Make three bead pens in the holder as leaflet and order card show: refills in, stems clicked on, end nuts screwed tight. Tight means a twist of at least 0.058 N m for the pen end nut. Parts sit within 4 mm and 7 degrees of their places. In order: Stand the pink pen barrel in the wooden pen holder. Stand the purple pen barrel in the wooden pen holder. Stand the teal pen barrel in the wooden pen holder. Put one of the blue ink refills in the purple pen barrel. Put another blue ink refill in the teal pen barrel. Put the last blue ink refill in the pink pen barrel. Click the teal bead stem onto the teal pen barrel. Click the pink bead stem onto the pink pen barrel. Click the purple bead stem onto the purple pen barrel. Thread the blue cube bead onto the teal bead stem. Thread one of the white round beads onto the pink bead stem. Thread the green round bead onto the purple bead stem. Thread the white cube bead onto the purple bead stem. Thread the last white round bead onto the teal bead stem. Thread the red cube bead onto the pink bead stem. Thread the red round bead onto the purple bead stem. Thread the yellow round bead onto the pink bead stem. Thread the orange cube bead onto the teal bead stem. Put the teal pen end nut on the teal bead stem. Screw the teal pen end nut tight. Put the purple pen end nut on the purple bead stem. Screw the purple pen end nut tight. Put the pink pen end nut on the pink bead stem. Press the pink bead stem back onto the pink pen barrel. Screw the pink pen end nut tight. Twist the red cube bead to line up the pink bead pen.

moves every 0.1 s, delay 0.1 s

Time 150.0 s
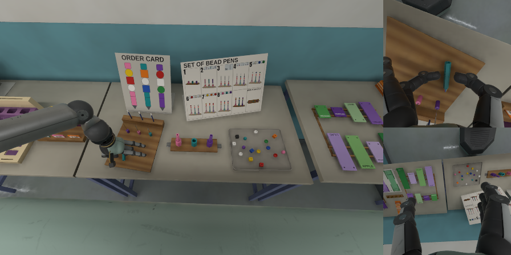C559 R628557312500600500400500504126t500425645i523574647m500574647r477574647e614480238 L419680319499600500402499480024t500522629i523398629m500480631r477398629e369577277 E502559

L500505499
L500505499
L499505499
L499505499
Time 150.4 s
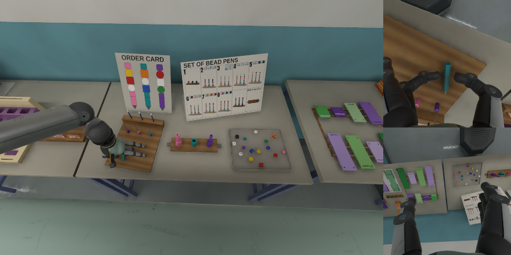C559 R628557312500600500400500504126t500425645i523574647m500574647r477574647e614480238 L419682319499600500402499480024t500522629i523398629m500480631r477398629e370578277 E502559

L500505499
L500505500
L500505500
L500505499
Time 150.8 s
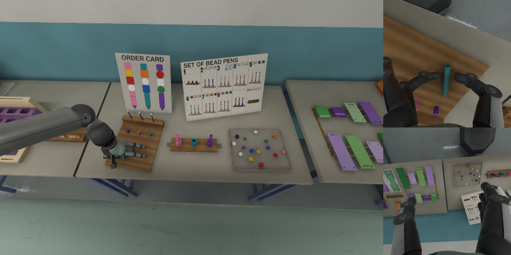C559 R628557312500600500400500504126t500425645i523574647m500574647r477574647e614480238 L419685319499600500402499480024t500522629i523398629m500480631r477398629e370579277 E502559

L500505499
L500504499
L500505499
L500505499
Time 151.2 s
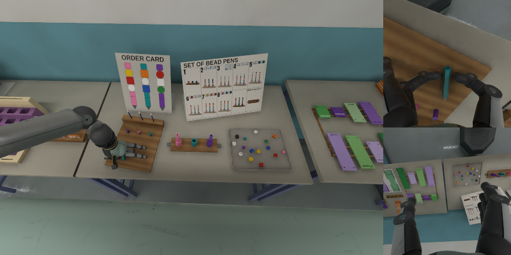C559 R628557312500600500400500504126t500425645i523574647m500574647r477574647e614480238 L419687319499600500402499480024t500522629i523398629m500480631r477398629e371580277 E502559

L500505499
L500503499
L500499499
hold
hold
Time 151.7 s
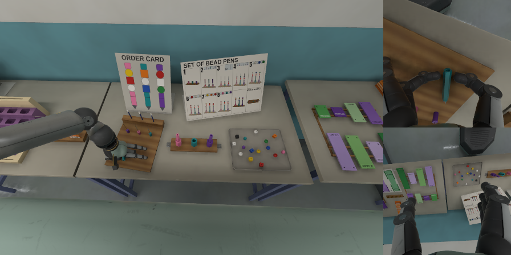C559 R628557312500600500400500504126t500425645i523574647m500574647r477574647e614480238 L419688319499600500402499480024t500521629i523398629m500480630r477398629e371581277 E502559

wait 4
Lt500496500m500504500
L499500499t500495500m500505500
L499501499
L500501499t500497500m500505500
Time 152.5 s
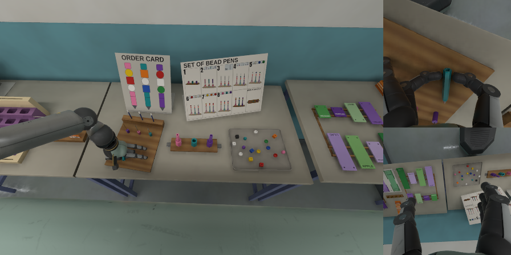C559 R628557312500600500400500504126t500425645i523574647m500574647r477574647e614480238 L419688319499600500402499480017t500518628i523398629m500483630r477398629e371581277 E502559

Lt500497500
Lm500505500
Lt500497500m500505500
Lt500500499m500502499
Lt500498499i500504504m500504498r500503503
Li500506505m500504497r500506505
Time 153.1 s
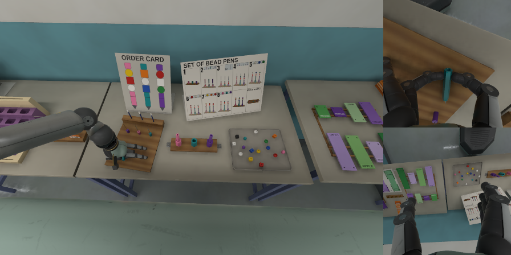C559 R628557313500600500400500504126t500425645i523574647m500574647r477574647e614480238 L419688320499600500402499480011t500516629i523398629m500487631r477398629e371581277 E502559

L499500499t500497499i500506505m500505498r500506505
Li500506505r500506505
Li500506505r500506505
L499501499500500500500
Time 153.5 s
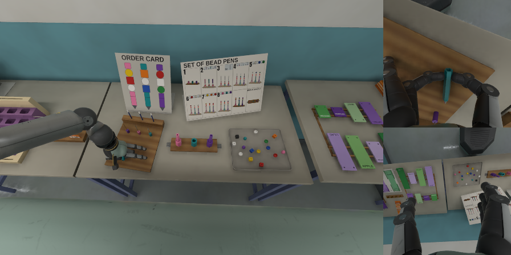C559 R628557313500600500400500504126t500425645i523574647m500574647r477574647e614480238 L419688320500600500402500480010t500516629i523401633m500488630r477402633e371581277 E502559

Lt500496499i500507505r500506505
hold
L500499499500500500500r500506505
L499493499500500501500i500507505
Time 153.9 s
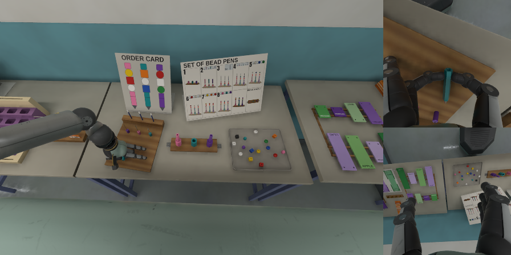C559 R628557313500600500400500504126t500425645i523574647m500574647r477574647e614480238 L419688320501600500402501480010t500516629i523404635m500488630r477403635e370581277 E502559

L499485498
L500485498t500497498i500506504
hold
L500503499501500500500
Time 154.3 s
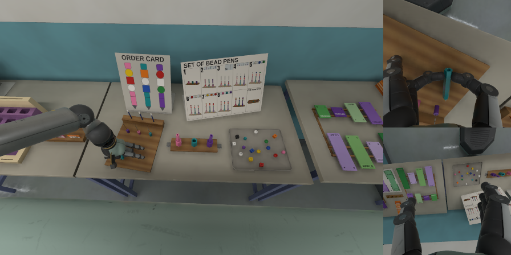C559 R628557312500600500400500504126t500425645i523574647m500574647r477574647e614480237 L419684319500600501402500480010t500516629i523410639m500488630r477409638e370579276 E502559

L499511500
L499510499
L500504499
hold
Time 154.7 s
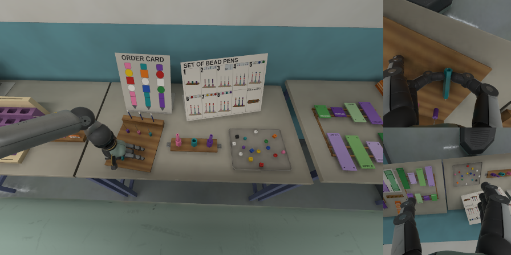C559 R628557312500600500400500504126t500425645i523574647m500574647r477574647e614480238 L419687319500600501402500480009t500515629i523412641m500488630r477409639e370580276 E502559

L500501499500500501500
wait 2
L500502499
L500503499
L500499499500500500500
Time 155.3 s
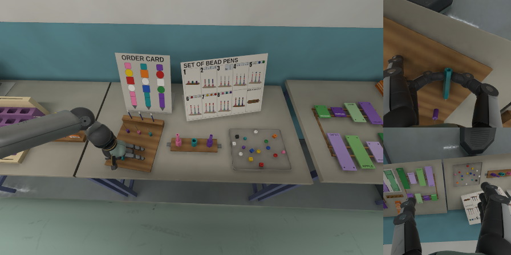C559 R628557313500600500400500504126t500425645i523574647m500574647r477574647e614480238 L419687319501600501402501480009t500515629i523412640m500488630r477409639e370580276 E502559

L500499499500500501500
hold
hold
hold
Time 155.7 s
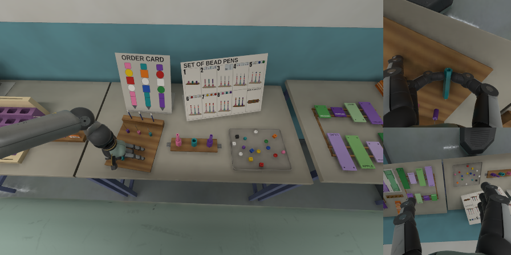C559 R628557313500600500400500504126t500425645i523574647m500574647r477574647e614480238 L419687319501600501402501480009t500515629i523412640m500488630r477409639e370580276 E502559

hold
hold
L500500499t500499499i500501500m500502499
Lt500501500i500501500m500500501
Li500500501m500499500
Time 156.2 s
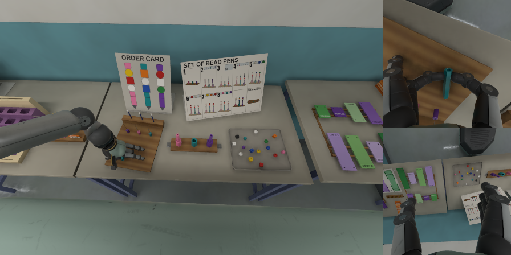C559 R628557312500600500400500504126t500425645i523574647m500574647r477574647e614480238 L419687319501600501402501480010t500516629i523412640m500488630r477409639e370580276 E502559

Lt500501500i500501501
Lt500501500i500501501m500499499
Lt500502500m500498500
Lt500506500i500498499m500494500r500498499
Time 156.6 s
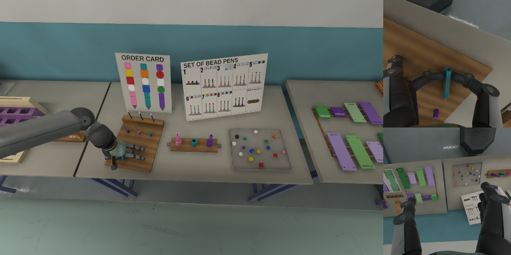C559 R628557312500600500400500504126t500425645i523574647m500574647r477574647e614480238 L419687319501600501402501480013t500517629i523411640m500487630r477409639e370580276 E502559

Lt500505500i500492494m500494500r500493495
Lt500503500i500491493
Lr500496497
Lr500496497
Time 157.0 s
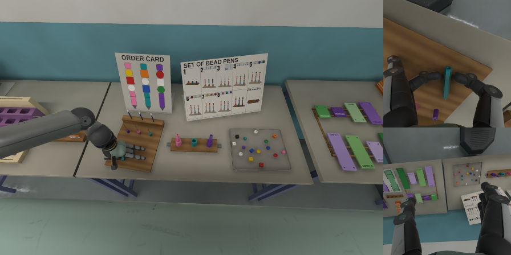C559 R628557312500600500400500504126t500425645i523574647m500574647r477574647e614480238 L419687319500600501402501480022t500521629i523407637m500481630r477405636e370580276 E502559

Lr500496497
L500495499r500496496
L500489499r500496496
L500482499
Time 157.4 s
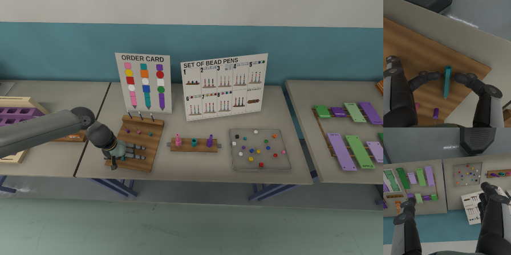C559 R628557312500600500400500504126t500425645i523574647m500574647r477574647e614480238 L419686319500600501402500480023t500522629i523406636m500480630r477401633e370580276 E502559

L500477499499499501500r500497498
L500485498
L501498499
L500503499
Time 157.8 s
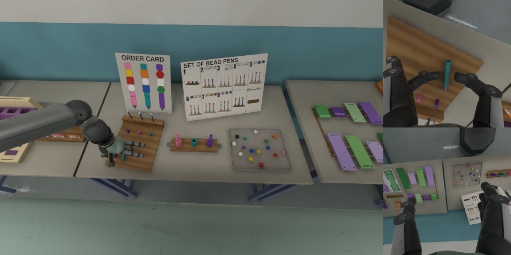C559 R628557312500600500400500504126t500425645i523574647m500574647r477574647e614480238 L419679319499600500402499479023t500522629i523406636m500480630r477397629e369577276 E502559

hold
hold
hold
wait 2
L500501499
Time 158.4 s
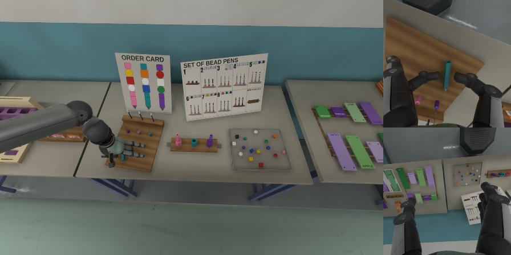C559 R628557312500600500400500504126t500425645i523574647m500574647r477574647e614480238 L419680319499600500402499479023t500522629i523406636m500480630r477397629e369578276 E502559

L500503499
L500505499
L499505499
L499505499
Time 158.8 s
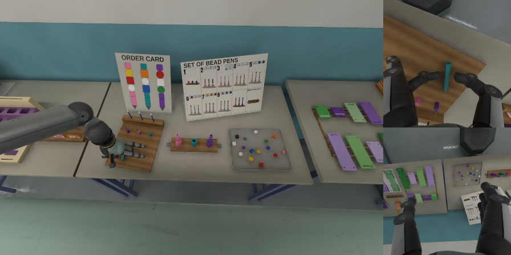C559 R628557312500600500400500504126t500425645i523574647m500574647r477574647e614480238 L419682319499600500402499479023t500522629i523406636m500480630r477397629e369578276 E502559

L500505499500501500500
L500505499
L500505499
L500506499
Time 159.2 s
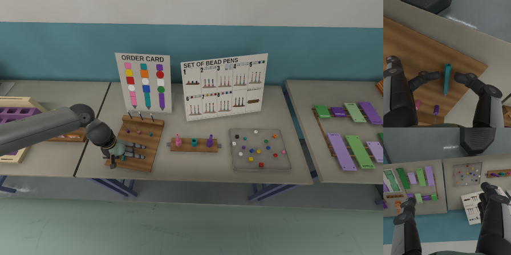C559 R628557312500600500400500504126t500425645i523574647m500574647r477574647e614480238 L419684319499600500402499480023t500522629i523406636m500480630r477397629e370579276 E502559

L500505499
L500505499
L500505499
L500505499
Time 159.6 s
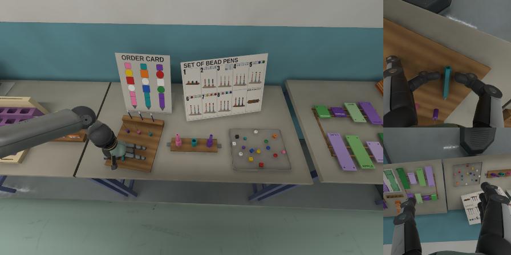C559 R628557312500600500400500504126t500425645i523574647m500574647r477574647e614480238 L419686319499600500402499480023t500522629i523406636m500480630r477397629e370581276 E502559

L500505499
L500505499i500495496
L500498499i500495495
Li500495496
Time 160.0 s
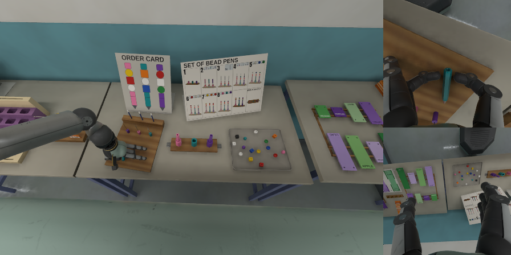C559 R628557312500600500400500504126t500425645i523574647m500574647r477574647e614480238 L419688319500600500402500480023t500522629i523402633m500480630r477397629e371581277 E502559

Li500495495
Li500496496
Li500496496
Li500498498
L499500499
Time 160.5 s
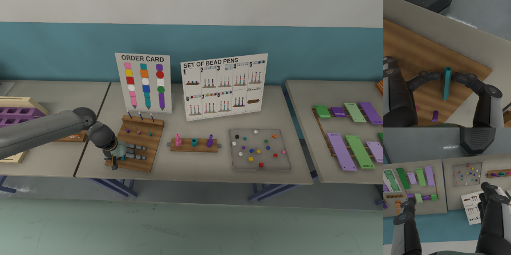C559 R628557312500600500400500504126t500425645i523574647m500574647r477574647e614480238 L419688319499600500402499480023t500522629i523401633m500480630r477397629e371581276 E502559

L499502499
L499504499500500499500i500498498
L500504499i500499500
L500499499
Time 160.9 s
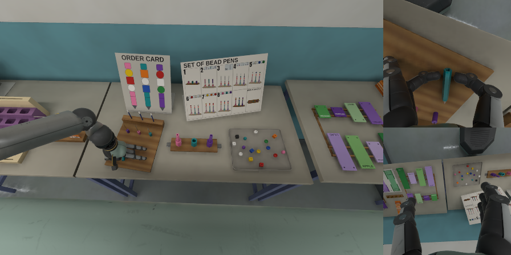C559 R628557312500600500400500504126t500425645i523574647m500574647r477574647e614480238 L419689319500600500402500480023t500521628i523402633m500480630r477397629e371581276 E502559

hold
Li500494495
Li500495496
Li500497497
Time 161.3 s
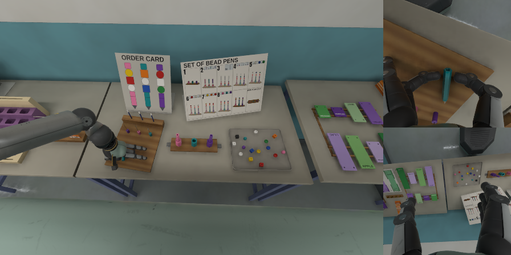C559 R628557313500600500400500504126t500425645i523574647m500574647r477574647e614480238 L419688319500600500402500480023t500522629i523400632m500480630r477397629e371581276 E502559

hold
Lt500499500m500501500
Lt500496500i500498498m500504500
L499500499t500495500m500505500
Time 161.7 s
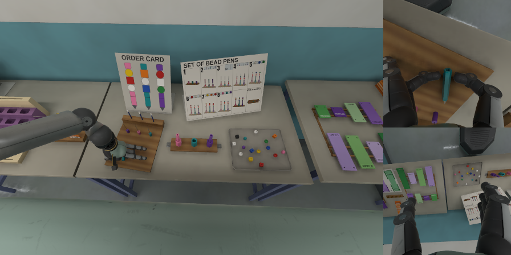C559 R628557312500600500400500504126t500425645i523574647m500574647r477574647e614480238 L419688319500600500402500480023t500521629i523401632m500480630r477397629e371581276 E502559

Lm500505500
Lt500497500m500505500
Lt500497500m500505500
Lt500497500m500505500
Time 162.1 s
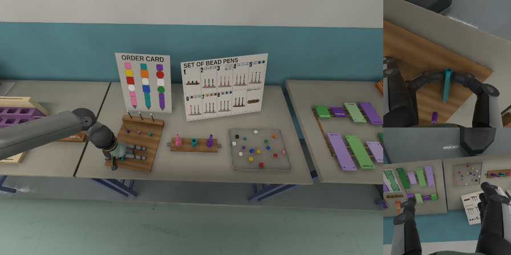C559 R628557312500600500400500504126t500425645i523574647m500574647r477574647e614480238 L419688319500600500402500480013t500517629i523400632m500487630r477397629e370581276 E502559

Lt500500499m500501499
Lt500499498i500499499m500504497r500503502
Li500503502r500506505
L500500499t500497499i500505504m500505498r500506505
Li500505504r500506505
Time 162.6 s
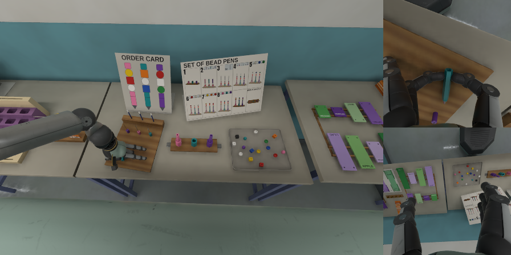C559 R628557312500600500400500504126t500425645i523574647m500574647r477574647e614480238 L419688319500600500402500480011t500517628i523402633m500488630r477400632e370581276 E502559

L499501498i500505504r500506505
Lt500497499r500506505
Lr500507505
Li500504503r500505503
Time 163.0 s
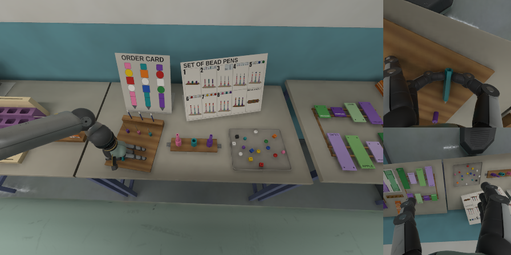C559 R628557312500600500400500504126t500425645i523574647m500574647r477574647e614480238 L419688319501600500402501480010t500516628i523404635m500489630r477404635e370581276 E502559

L498501499
Lt500497499i500504503m500505498r500506504
hold
hold
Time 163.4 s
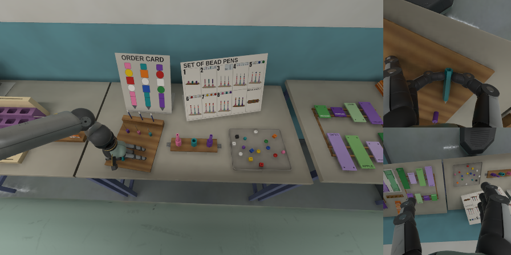C559 R628557313500600500400500504126t500425645i523574647m500574647r477574647e614480238 L419688319501600500402501480010t500516628i523405636m500489630r477405636e370581276 E502559

L499490499r500507504
L498483498
L499486499501500501500t500496498r500507504
L499495499r500506503
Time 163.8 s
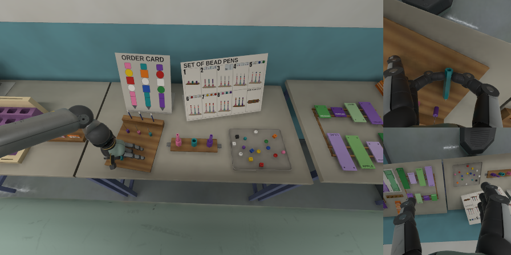C559 R628557312500600500400500504126t500425645i523574647m500574647r477574647e614480238 L419685319501600500402501480009t500516629i523408638m500489630r477412639e369580275 E502559

L500505500
L500512500
L500509499
hold
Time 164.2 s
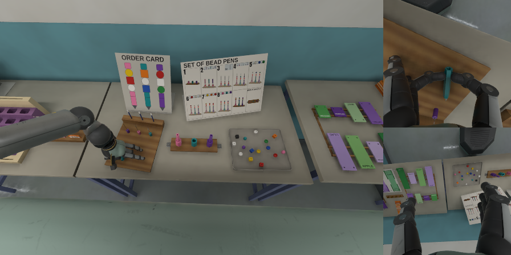C559 R628557312500600500400500504126t500425645i523574647m500574647r477574647e614480238 L419686319500600501402500480008t500515628i523408638m500490630r477417642e370580276 E502559

hold
L500501499
L500503499
L500504499
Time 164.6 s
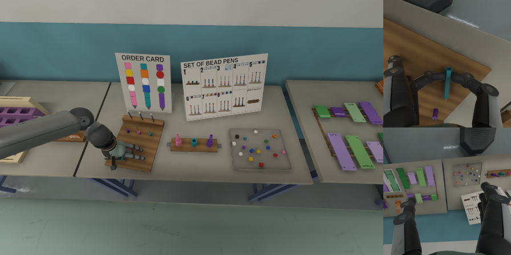C559 R628557313500600500400500504126t500425645i523574647m500574647r477574647e614480238 L419687319501600501402501480008t500515628i523408638m500490630r477417642e370580275 E502559

L500499499500500500500
hold
hold
hold
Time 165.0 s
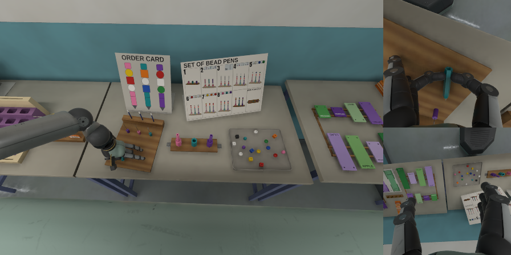C559 R628557313500600500400500504126t500425645i523574647m500574647r477574647e614480238 L419687319502600501402502480008t500515628i523408638m500490630r477417642e369580275 E502559

hold
hold
Lt500498499m500503499
Lt500499500m500501500r500500501
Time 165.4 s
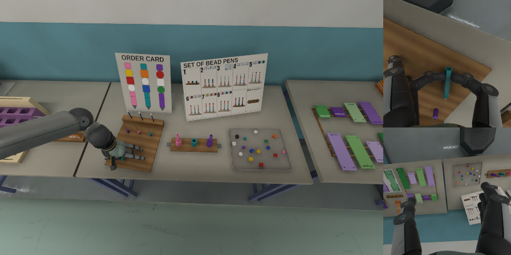C559 R628557312500600500400500504126t500425645i523574647m500574647r477574647e614480238 L419687319501600501402502480007t500515628i523408638m500490630r477417642e369580275 E502559

Lt500501500m500499500r500499500
Lr500501500
Lt500502500m500499500r500501500
Lt500502500m500498500
